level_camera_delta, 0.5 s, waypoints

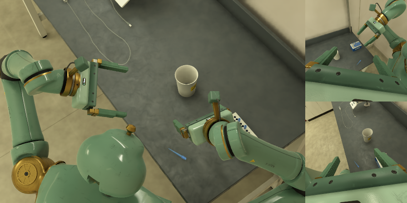R 37 1025 518, -33 68 66, 91 3 42, 105. L -149 922 542, 86 51 7, -3 19 -98, 110. Camera 1311, -7 87 48, 100 8 0

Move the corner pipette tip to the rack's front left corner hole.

R617616496459551495411 L500500500
